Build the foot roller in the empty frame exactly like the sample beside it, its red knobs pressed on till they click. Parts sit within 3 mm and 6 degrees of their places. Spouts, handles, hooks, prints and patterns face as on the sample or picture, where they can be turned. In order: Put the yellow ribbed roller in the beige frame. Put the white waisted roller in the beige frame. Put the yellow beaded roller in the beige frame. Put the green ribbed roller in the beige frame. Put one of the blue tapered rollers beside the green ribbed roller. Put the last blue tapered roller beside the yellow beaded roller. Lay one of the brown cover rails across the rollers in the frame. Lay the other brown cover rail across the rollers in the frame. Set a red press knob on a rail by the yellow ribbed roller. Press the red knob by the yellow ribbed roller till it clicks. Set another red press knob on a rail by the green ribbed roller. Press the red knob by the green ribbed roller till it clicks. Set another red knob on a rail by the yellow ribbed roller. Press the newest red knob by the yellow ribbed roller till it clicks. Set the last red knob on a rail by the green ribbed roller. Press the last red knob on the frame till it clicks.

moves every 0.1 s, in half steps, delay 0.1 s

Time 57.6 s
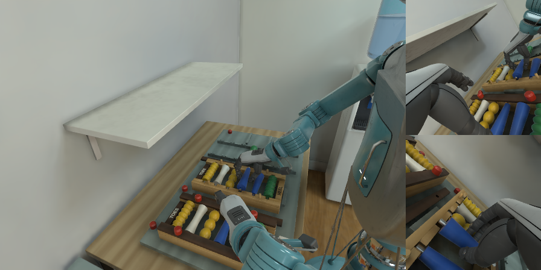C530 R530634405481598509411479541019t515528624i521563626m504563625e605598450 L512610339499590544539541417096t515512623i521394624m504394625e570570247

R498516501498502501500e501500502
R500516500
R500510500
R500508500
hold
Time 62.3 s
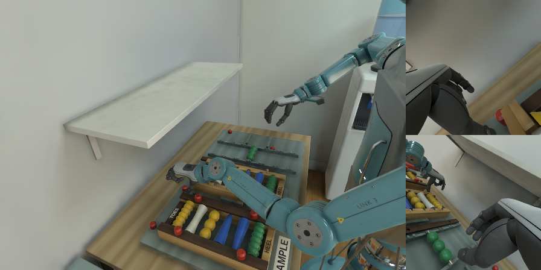C530 R570610464460590482409460500027t516526625i522568626m504568626e673546492 L469637403460590518582544462050t516497625i516409625m506456574e554602328

L520508491
L531502485
L543500479e521522463
L551500476e517518450
L557502474e520518449
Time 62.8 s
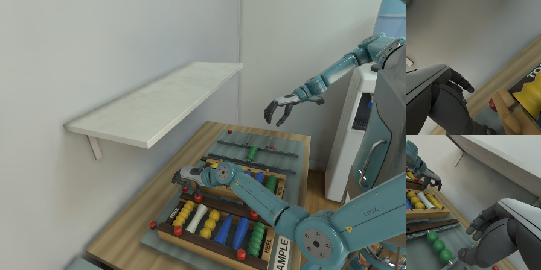C530 R570610464460590482409460500027t516526625i522568626m504568626e673546492 L476639400460590518582544462050t516497625i516409625m506456574e558606323

L559502474e531520454
L560500473e543524464
L560500473e548524469
L559500474e546520467
L556500472e541514467
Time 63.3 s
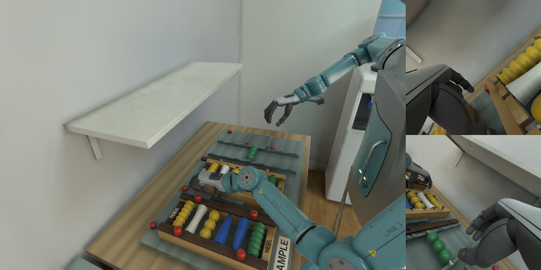C530 R570610464460590482409460500027t516526625i522568626m504568626e673546492 L492639393460590519582544462050t516497625i516409625m506456574e567612311

L554500473e540510467
L552502478e536508471
L539502484e526506478
L524502490
L511500494
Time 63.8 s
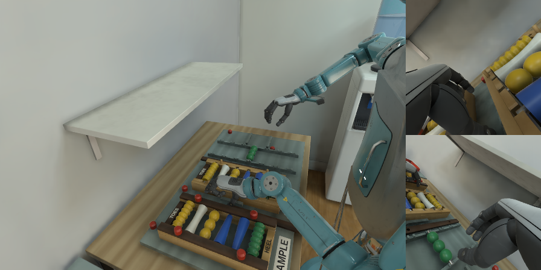C530 R570610464460590482409460500027t516526625i522568626m504568626e673546492 L504639387460590519582544462050t516497625i516409625m506456574e577615303

L504500499
hold
hold
L498490501
L498480501498504501500
